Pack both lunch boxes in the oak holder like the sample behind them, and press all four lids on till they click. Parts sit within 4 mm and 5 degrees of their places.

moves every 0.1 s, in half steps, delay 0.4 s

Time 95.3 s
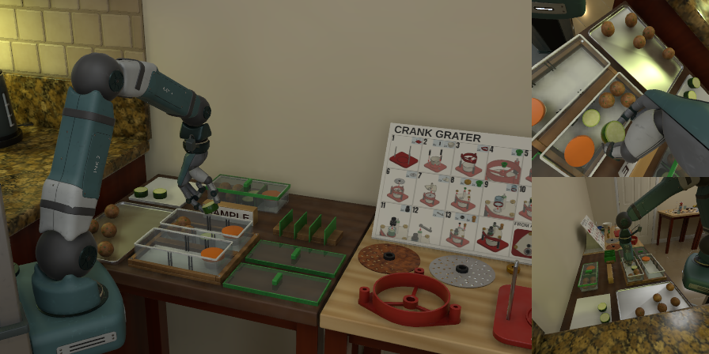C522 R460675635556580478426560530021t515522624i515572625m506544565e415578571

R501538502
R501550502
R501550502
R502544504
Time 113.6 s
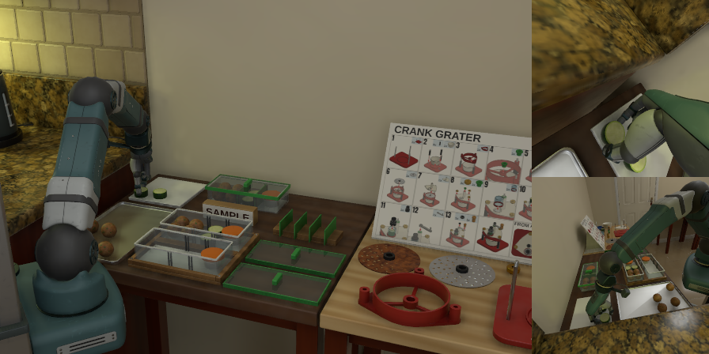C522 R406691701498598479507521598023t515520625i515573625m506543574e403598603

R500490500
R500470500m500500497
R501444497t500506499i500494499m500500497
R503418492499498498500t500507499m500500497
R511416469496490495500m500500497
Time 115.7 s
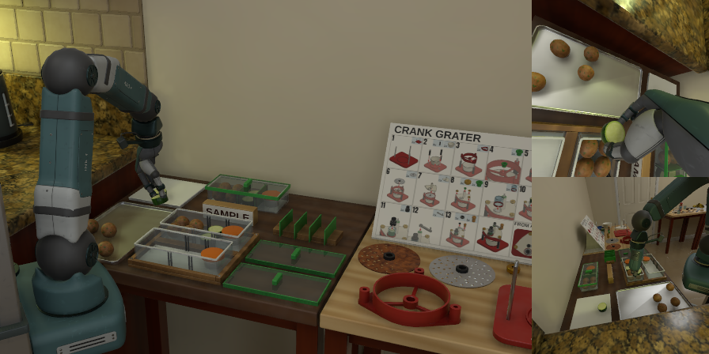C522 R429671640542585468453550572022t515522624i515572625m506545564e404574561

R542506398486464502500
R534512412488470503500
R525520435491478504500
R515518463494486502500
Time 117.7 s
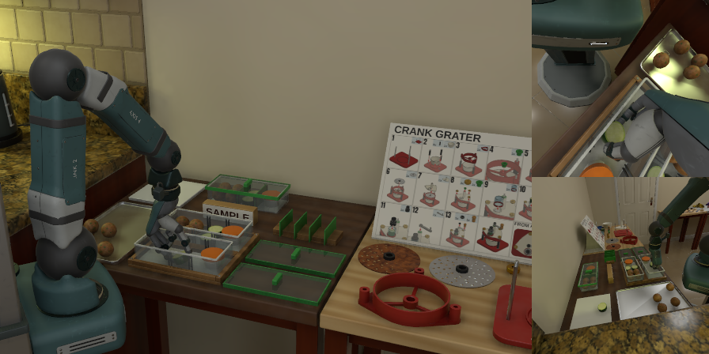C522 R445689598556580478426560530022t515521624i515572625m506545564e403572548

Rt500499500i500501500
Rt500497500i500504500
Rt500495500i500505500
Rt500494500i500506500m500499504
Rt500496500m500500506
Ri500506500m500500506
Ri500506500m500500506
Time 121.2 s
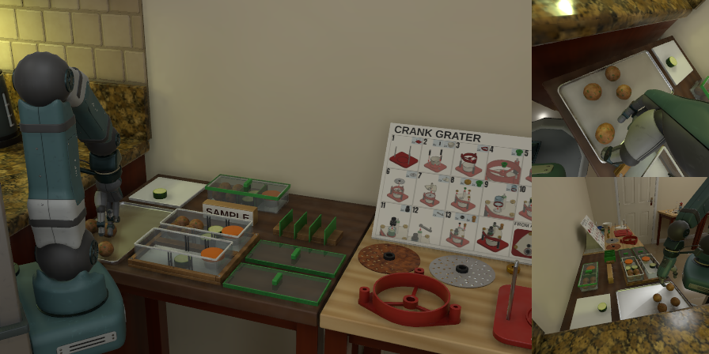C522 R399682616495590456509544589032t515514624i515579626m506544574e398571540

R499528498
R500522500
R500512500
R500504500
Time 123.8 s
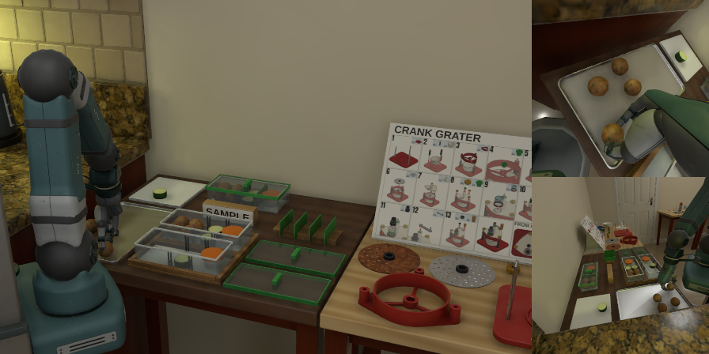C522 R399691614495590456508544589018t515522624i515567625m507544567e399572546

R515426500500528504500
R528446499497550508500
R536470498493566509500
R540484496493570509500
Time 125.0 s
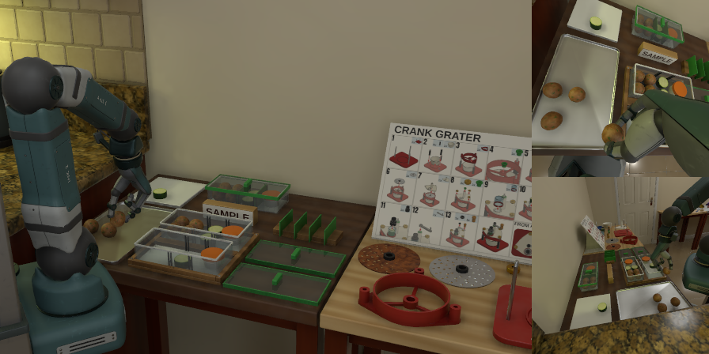C522 R411671614449584482573553543017t515523624i515566625m507544565e396572532

R534502492498572505500
R531502491496572506500
R531504491496570506500
R529504492496570506500
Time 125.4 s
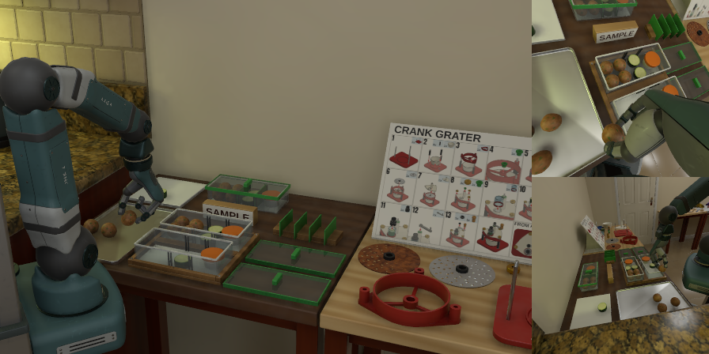C522 R417671613442581505582557506017t515523624i515566625m507544565e395572532

R527506493495572504500
R527506493495572504500
R524510496497564503500t501507499i500495499m500501499
R518516497498552501500
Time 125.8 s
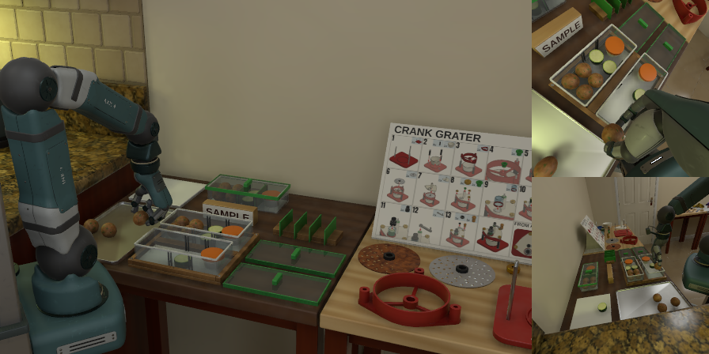C522 R424672613451580536568561459017t515523624i515566625m507544565e394572532

R512516497498536501500
hold
hold
R500500500500500500500
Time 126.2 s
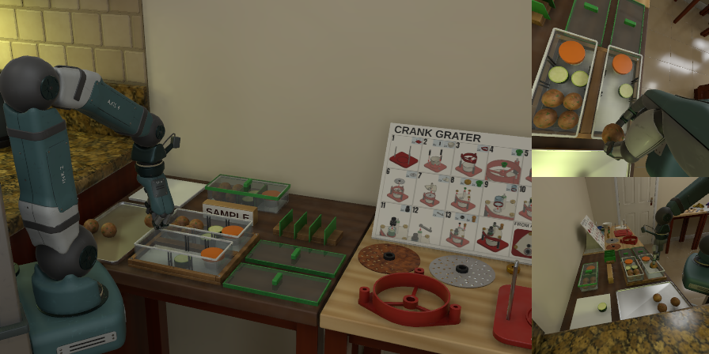C522 R430674612468580551543561433017t515523624i515566625m507545565e394572534

hold
hold
R500518500
R500538500
R501550502
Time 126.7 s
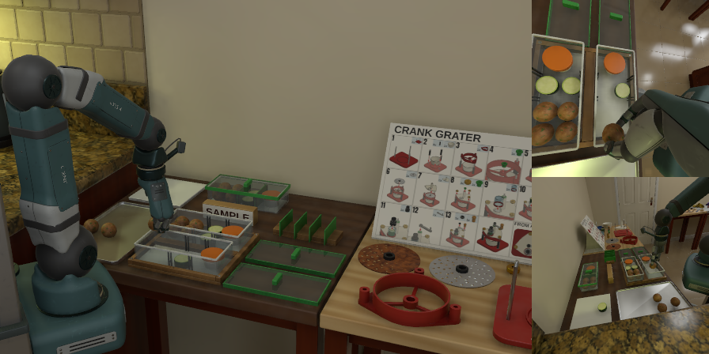C522 R431675612474580554535560428017t515524624i515567625m507545564e395572535

R501550502
R502542504
R502532504
R501518502
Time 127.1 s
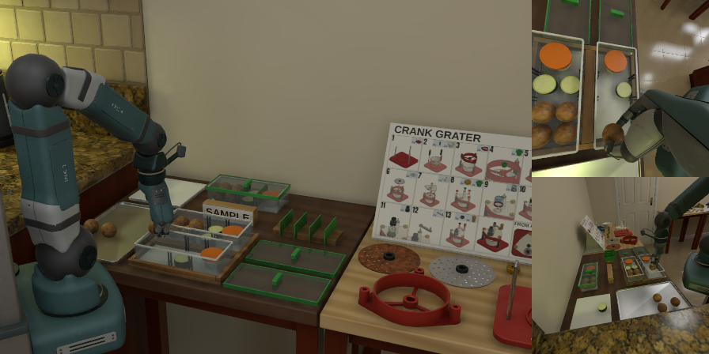C522 R431681612474580554535560428017t515524624i515567625m507545564e397572539

hold
hold
hold
Rt500503500i500497500
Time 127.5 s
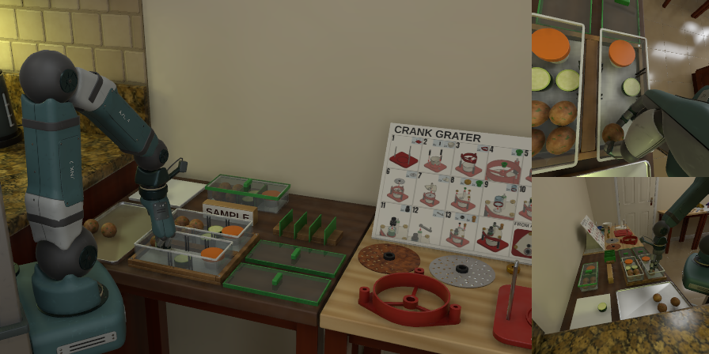C522 R431688613473580554535560428017t515524624i515567625m507545564e400572544

Rt500501500i500499500
Rt500498500i500502500
Rt500496500i500504500
Rt500494500i500507500m500500502
Rt500497500m500499505
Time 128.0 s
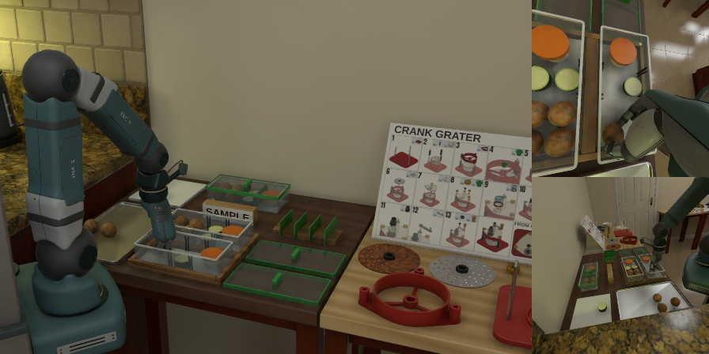C522 R431689613474580554535560428017t515524624i515567625m507545564e400572545

Rm500500506
Ri500503500m500500506
Ri500503500m500499505
Ri500504500
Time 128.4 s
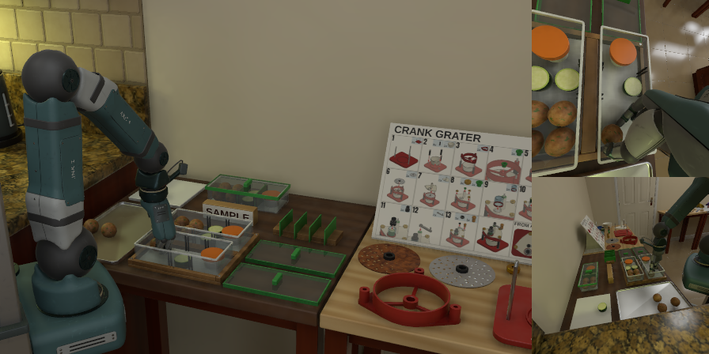C522 R431689613474580554535560428023t515520624i515571626m507545565e400572545

R499490498m500500502
R501468497i500504500
R497446499500492500500i500501500
R490432502500478500500i500499500
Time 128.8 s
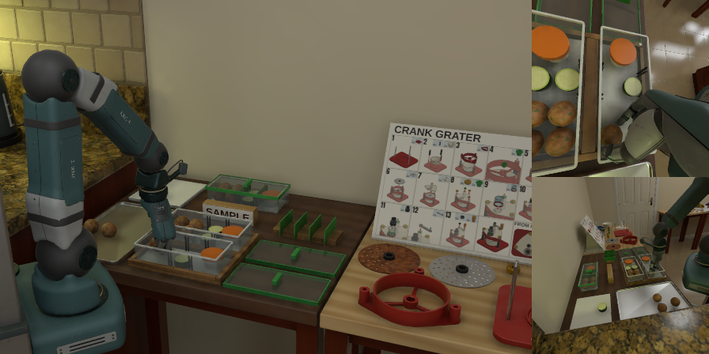C522 R431689613474580554535560428025t515519624i515573625m507544573e400572545

R480438509502460499500
R469462515504440498500
R462482518503428497500i500499500
R460492519503426497500
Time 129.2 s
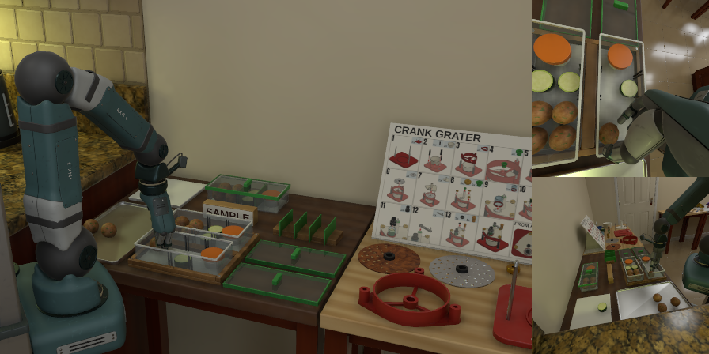C522 R431681613471580553538560430026t515519624i515576625m507544574e397572538

R460494519503426497500
R458496520503424497500
R457498520505424496500
R457500520505426496500
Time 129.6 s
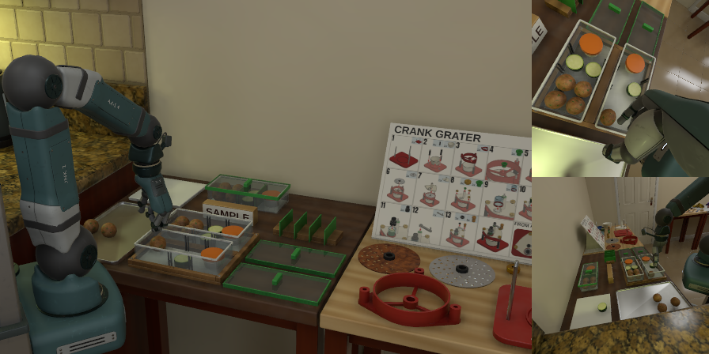C522 R424674615455579540562561450026t515519624i515575625m507544574e396572535

R456500519502426495500
R455498521502426495500
R452498520504426494500
R449500519504426494500
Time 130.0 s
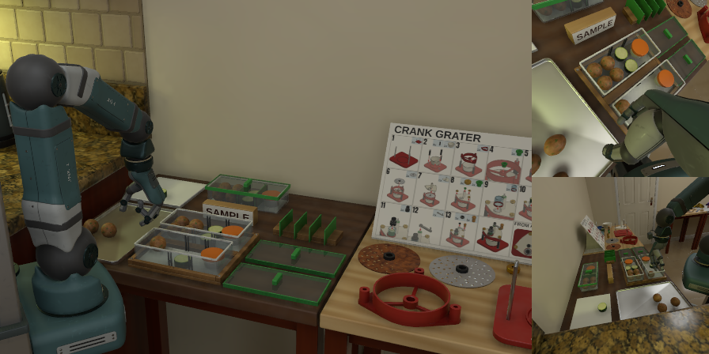C522 R415673618442580513580559492026t515519624i515575625m507544574e397572536

R449500519504426494500
R449500519504426494500
R449500517504426494500
R448500515506426493500
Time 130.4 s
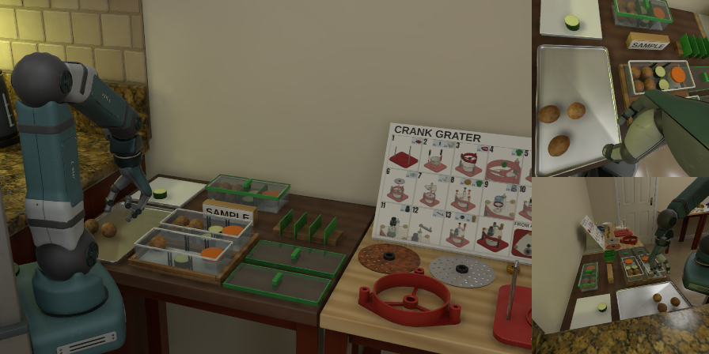C522 R405673621448583480572556541026t515519624i515575625m507544574e398571541

R448504515506426493500
R446506516506426493500
R445514514505426491500
R446522512505428491500
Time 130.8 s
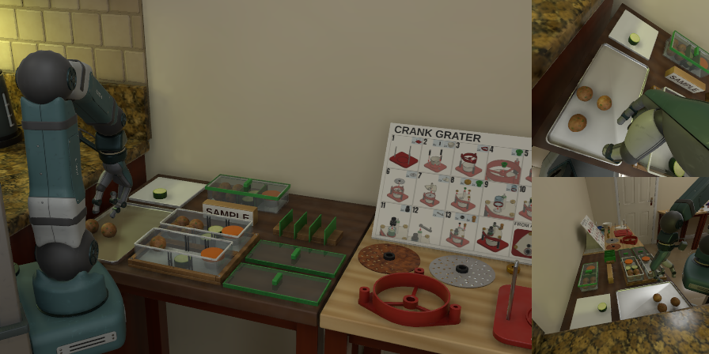C522 R396673624469586459542551575026t515519624i515575625m507544574e399572545

R454530509504440494500
R466540506502458495500
R479536502503476497500
hold
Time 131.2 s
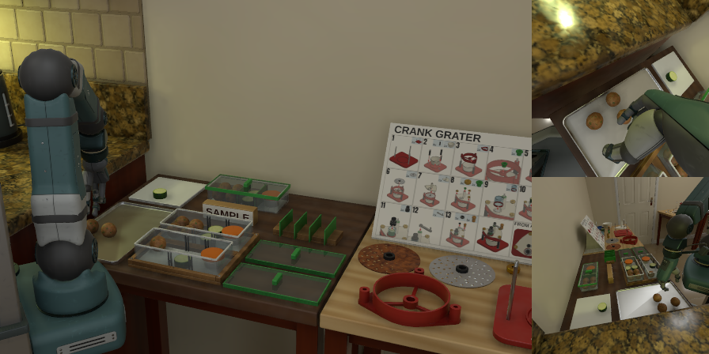C522 R387675627495588453504547588026t515519624i515575625m507544574e398572549

hold
R500498500500500500500
R500500500
hold
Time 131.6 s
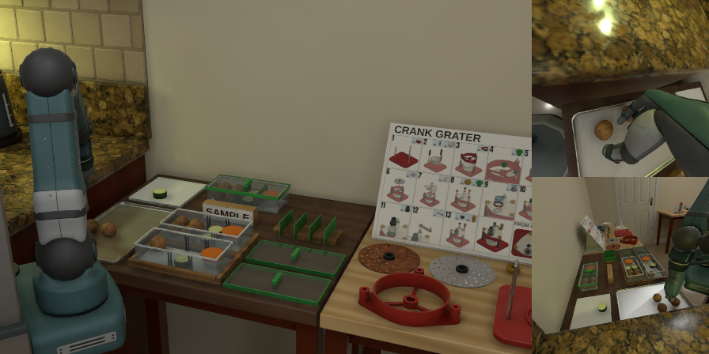C522 R381682629514589456476546586026t515519624i515575625m507544574e396573556

R499506498t500498500i500502500
R497518497
R496526495i500502500
R498530494
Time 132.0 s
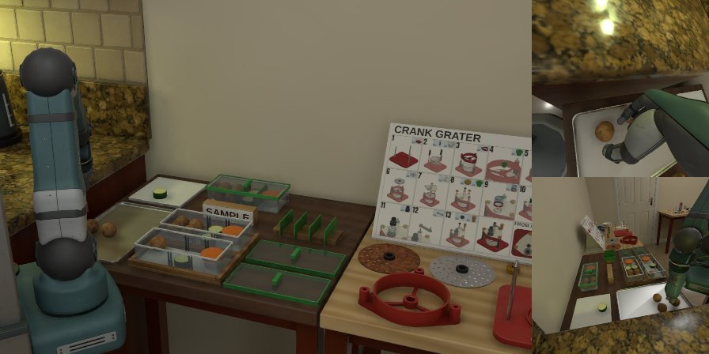C522 R381682629515589457476546586026t515519624i515575625m507544574e396573556

R498530496
R500526500
R500518500
hold
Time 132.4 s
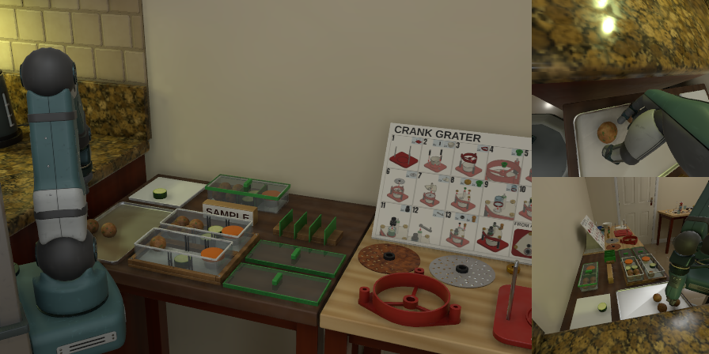C522 R380686628515589457476546586028t515517624i515577625m507544574e396573558

hold
hold
Rt500505500i500495500
hold
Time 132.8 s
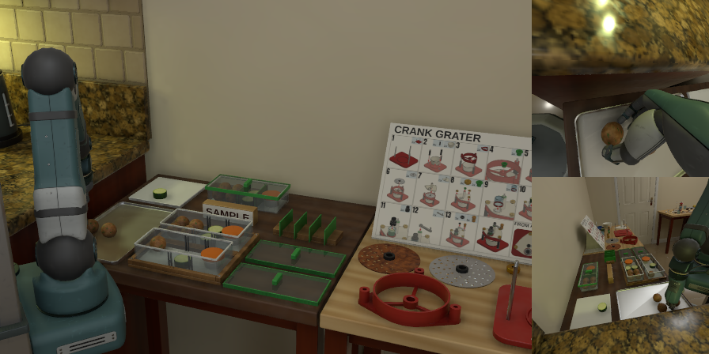C522 R380691628515589457476546586028t515517624i515577625m507544574e395574561

Rt500505500
Rt500504500i500496500
Rt500499500i501500500
Rt500503499i500496499m500500499
Rt501506499i501494499m500500497
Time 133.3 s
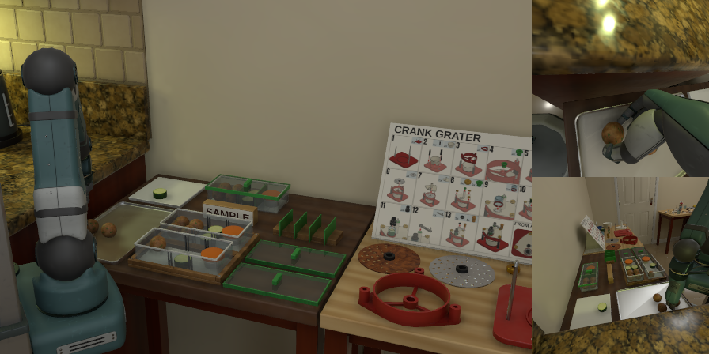C522 R380691628515589457476546586024t515520624i515573625m507544574e395574561

hold
Rt500506499m500500497
Ri500494499m500500497
Rt500506499m500500497
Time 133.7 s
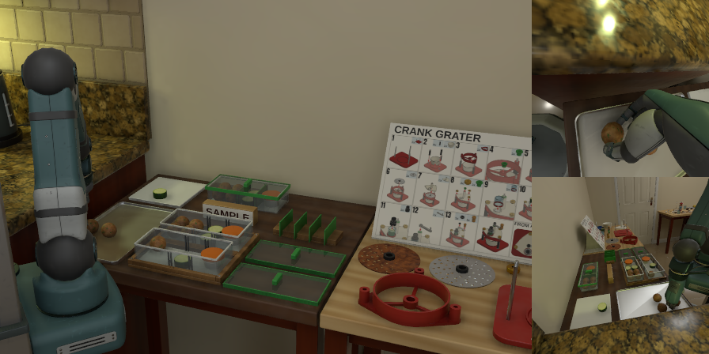C522 R380691628515589457476546586021t515522624i515572625m507544573e395574561

Rm500500497
Ri501494499m500500497
hold
R500490500m500500497
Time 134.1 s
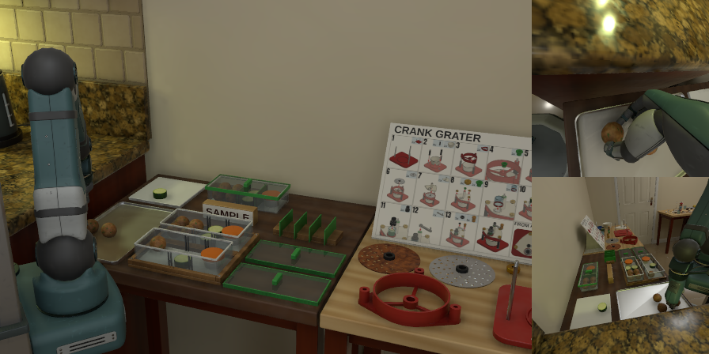C522 R380691628515589457476546586019t515523624i515570625m507544569e395574561

R500470500
R504444498500504500500
R511418495498510501500
R532418489496526502500
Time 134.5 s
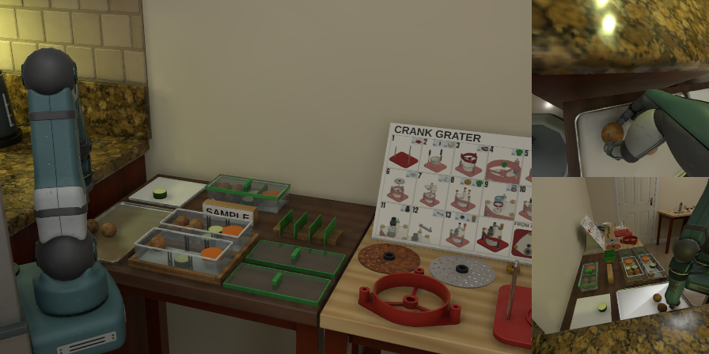C522 R380691628515589457476546586019t515523624i515570625m507544566e395574560

R562442476493550505500
R583468470492568506500
R590486466490574507500
R592496466489574505500
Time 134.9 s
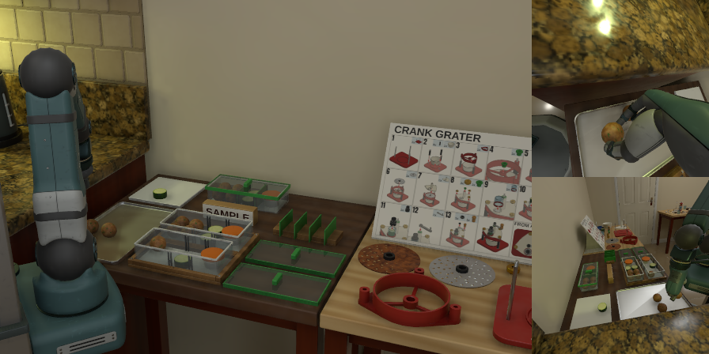C522 R383676627510589455483546587018t515523624i515570625m507544564e397572550

R591502464491572504500
R592502461491572504500
R592502461491574504500
R592504461493574503500
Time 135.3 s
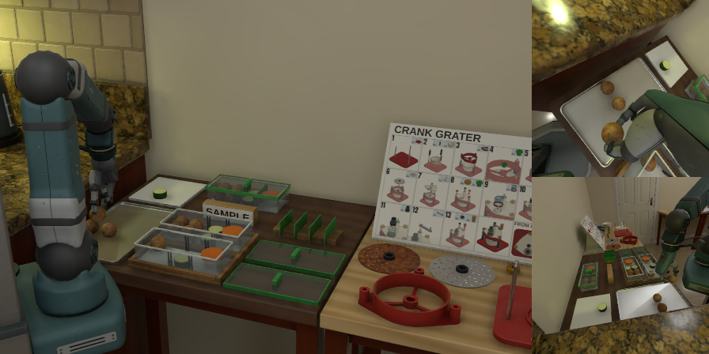C522 R399671620482586452526552582018t515524624i515570625m507544564e399571542

R590510460493572503500
R576516464493562503500
R555522475494546502500
R531520485498528501500
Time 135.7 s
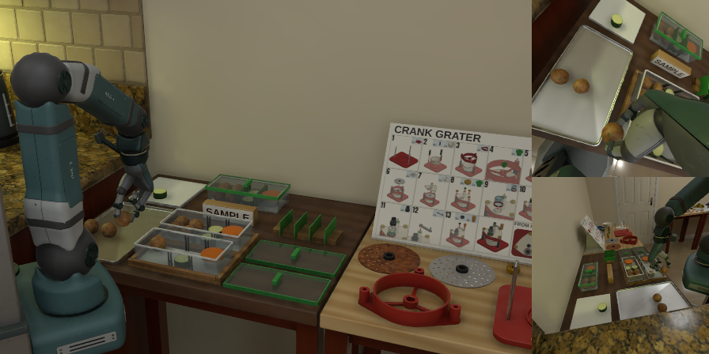C522 R417672613456582464561557554018t515524624i515570625m507544564e398572539

R512510493
R503502497500502500500
hold
hold
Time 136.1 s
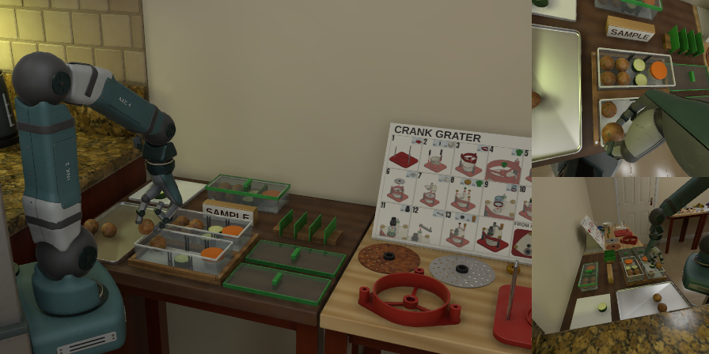C522 R428675607444580479575560528018t515524624i515569625m507544564e398571540

R502520499
R502540499
R504550498
R503550497
R500544496
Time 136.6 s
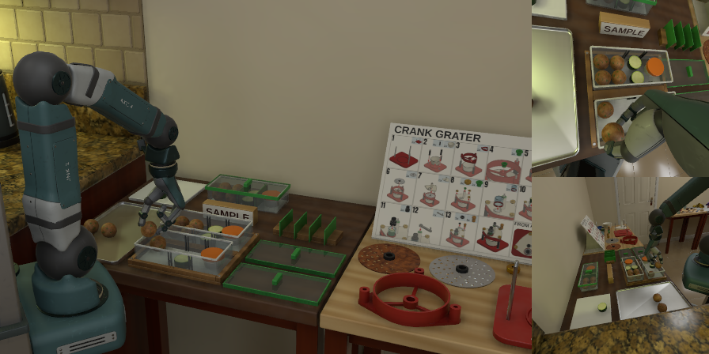C522 R428675607443580480575560527018t515524624i515569625m507544564e398571541

R498532496
R499518498
hold
R500500500
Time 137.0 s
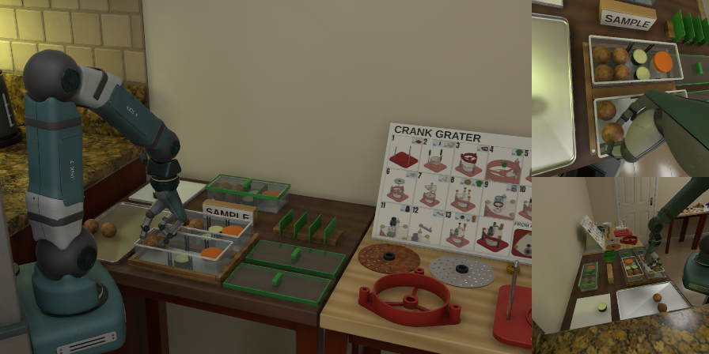C522 R429686606443580479575560527018t515524624i515569625m507544564e402572547

hold
Rt500504499i501496499
Rt500501500i500499500
Rt500499500i500501500
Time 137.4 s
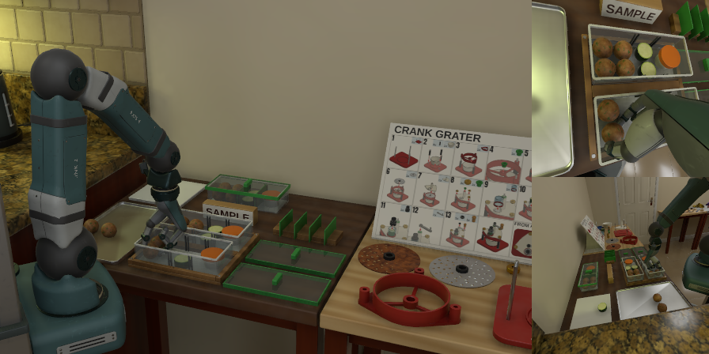C522 R429689606443580479575560527018t515524624i515569625m507544564e403572549

Rt500497500i500503500
Rt500497500i500503500
Ri500502500
R500496500t500498500i500502500m500500503
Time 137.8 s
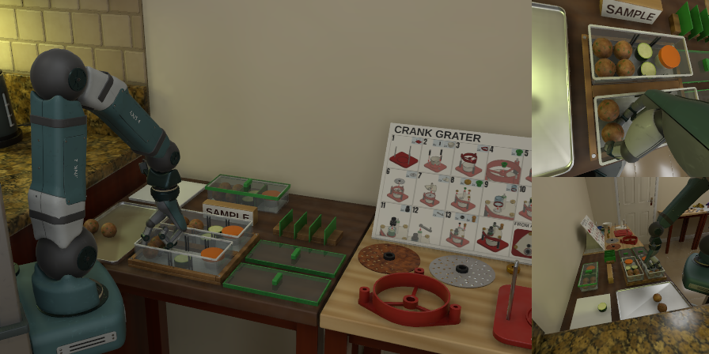C522 R429689606443580480575560527018t515524624i516570625m507544564e403572549

R502480499
R503458501500498500500m500499505
R492434512502488499500m500499505
R479424526502476499500m500500505
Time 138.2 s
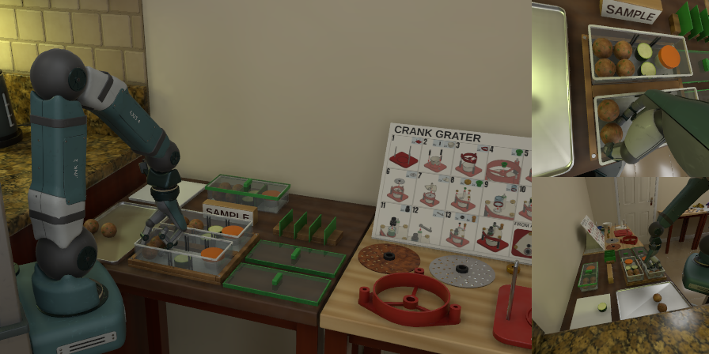C522 R429689606443580480575560527022t515521624i516572625m507544564e403572548

R456442549506456498500i499501500m499500504
R436468568507440495500t500499500
R424488578508430494500m500500502
R422498578510428493500
